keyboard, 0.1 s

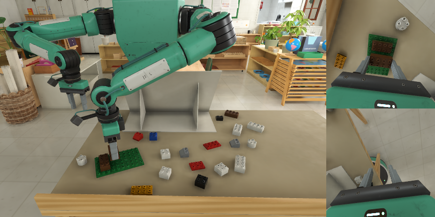R -378 364 751, 0 100 1, -98 0 22, 46. L -175 412 512, -1 100 0, -35 -1 94, 62. Base. Camera 1211, -1 45 89, 100 1 0

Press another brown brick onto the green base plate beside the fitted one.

L> a1 f6 s1 q1 x13
